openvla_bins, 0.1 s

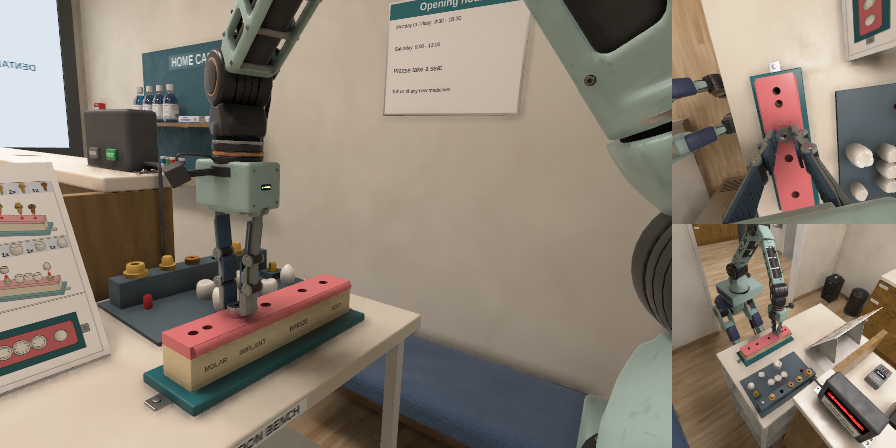R -134 97 572, -4 98 19, -85 -14 51, 25. Camera 315, 4 -98 -20

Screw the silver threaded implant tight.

128 128 129 126 170 136 0
